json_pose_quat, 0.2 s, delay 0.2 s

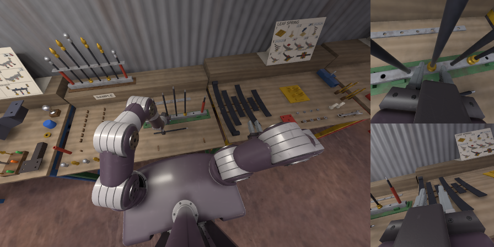R 293 -495 235, 99 -15 0, -15 -99 1, 32. L 541 25 93, 69 -23 -69, -34 -94 -3, 41. Base. Camera 6 -15 907, 48 -9 -88, -19 -98 0
{"right": {"position": [0.293, -0.495, 0.235], "rotation": [0.056, 0.705, -0.052, 0.705], "gripper": 0.032}, "left": {"position": [0.541, 0.025, 0.093], "rotation": [0.056, 0.904, -0.166, 0.389], "gripper": 0.041}, "base": [0.000, 0.000, 0.000]}

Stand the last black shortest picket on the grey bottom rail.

{"left": {"position": [0.491, 0.077, 0.105], "rotation": [-0.054, 0.862, -0.368, 0.343]}}
